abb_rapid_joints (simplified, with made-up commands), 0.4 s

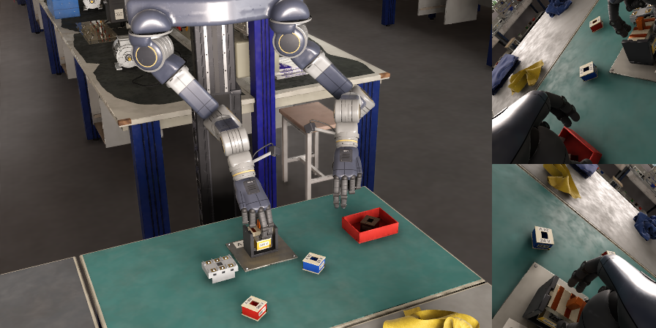R joints -65 42 65 82 -30 -65 -12, 550 -8 75, -1 1 -100, 99 17 -1, 48, tips 15 15 124, 23 78 126, 6 78 125, -10 41 63, -22 40 57. L joints 70 44 -83 103 42 -67 4, 493 232 101, 0 1 -100, -94 34 0, 54, tips 15 -12 124, 24 -81 125, 6 -81 125, -10 -40 66, -21 -39 60. Torso joints 620. Base. Camera 1966 -331 975, -88 18 -44, 22 98 -3
T_ROB_R: MoveAbsJ [-64.5,42.5,65.1,82.3,-30.4,-64.6,-11.9], v10, fine, tool0;
T_ROB_R: g_MoveTo 47.8;
T_ROB_R: Set_thumb [14.9,15.1,124.4];
T_ROB_R: Set_index [23.4,77.8,125.6];
T_ROB_R: Set_middle [6.1,78.1,125.3];
T_ROB_R: Set_ring [-9.8,40.6,63.4];
T_ROB_R: Set_little [-21.7,39.6,57.4];
T_ROB_L: MoveAbsJ [70.2,44.2,-83.1,102.8,42.3,-67.0,4.2], v10, fine, tool0;
T_ROB_L: g_MoveTo 53.9;
T_ROB_L: Set_thumb [15.2,-12.0,124.1];
T_ROB_L: Set_index [23.9,-80.9,125.2];
T_ROB_L: Set_middle [5.8,-80.8,125.3];
T_ROB_L: Set_ring [-9.7,-40.0,65.9];
T_ROB_L: Set_little [-21.4,-38.8,59.6];
Set_torso [619.7];
Set_base [0.0,0.0,0.0];

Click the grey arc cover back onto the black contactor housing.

T_ROB_R: MoveAbsJ [-62.3,46.7,62.6,85.8,-32.3,-70.9,-14.6], v150, fine, tool0;
T_ROB_R: g_MoveTo 67.7;
T_ROB_R: Set_thumb [14.9,5.3,124.3];
T_ROB_R: Set_index [23.7,87.8,125.5];
T_ROB_R: Set_middle [6.1,88.5,125.2];
T_ROB_R: Set_ring [-9.8,40.5,64.8];
T_ROB_R: Set_little [-21.4,39.3,58.9];
T_ROB_L: MoveAbsJ [70.1,44.1,-83.1,102.7,42.3,-66.9,4.2], v10, fine, tool0;
T_ROB_L: g_MoveTo 54.0;
T_ROB_L: Set_thumb [15.4,-12.1,124.1];
T_ROB_L: Set_index [23.8,-80.5,125.2];
T_ROB_L: Set_middle [5.7,-80.7,125.3];
T_ROB_L: Set_ring [-9.8,-39.9,65.9];
T_ROB_L: Set_little [-20.8,-38.9,59.1];
Set_base [0.1,0.1,0.0];
